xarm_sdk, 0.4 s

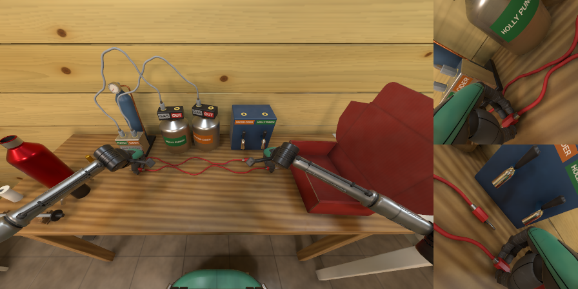R 518 -232 17, 1 -25 -97, 100 2 0, 15, tips 15 31 124, 24 61 125, 6 61 125, -10 40 66, -22 39 60. L 509 337 18, 1 23 -97, -100 -2 -1, 16, tips 15 -30 125, 24 -61 126, 6 -62 125, -10 -40 66, -21 -39 59. Base. Head 0 38. Camera 129 0 525, 72 0 -69, 0 -100 0
right.set_servo_cartesian([517.6, -232.5, 17.1, 180.0, 14.3, 91.3])
right.set_gripper_position(136)
right.move_thumb(15.2, 30.8, 124.3)
right.move_index(23.6, 61.3, 125.3)
right.move_middle(6.3, 61.0, 125.2)
right.move_ring(-10.0, 40.1, 66.1)
right.move_little(-21.5, 39.0, 59.8)
left.set_servo_cartesian([508.7, 337.0, 17.5, -179.3, 13.0, -88.7])
left.set_gripper_position(145)
left.move_thumb(15.1, -30.2, 124.9)
left.move_index(24.5, -61.1, 125.9)
left.move_middle(6.4, -62.0, 125.4)
left.move_ring(-9.8, -40.2, 66.4)
left.move_little(-20.7, -38.8, 59.4)
base.move(0.0, 0.0, 0.0)
head.move(0.0, 38.0)

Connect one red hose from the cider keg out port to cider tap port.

right.set_servo_cartesian([517.0, -232.4, 27.4, 180.1, 14.3, 91.3])
right.set_gripper_position(3)
right.move_thumb(18.3, 57.4, 114.4)
right.move_index(21.5, 50.2, 121.2)
right.move_middle(5.4, 50.2, 120.0)
right.move_ring(-10.0, 40.0, 61.0)
right.move_little(-20.3, 39.0, 56.1)
left.set_servo_cartesian([508.1, 337.2, 27.6, -179.5, 13.0, -88.7])
left.set_gripper_position(0)
left.move_thumb(18.2, -57.5, 114.5)
left.move_index(21.7, -49.6, 121.5)
left.move_middle(5.4, -49.8, 120.1)
left.move_ring(-9.7, -40.1, 61.6)
left.move_little(-20.3, -38.8, 55.4)
base.move(0.0, -0.1, 0.0)
head.move(0.1, 38.0)
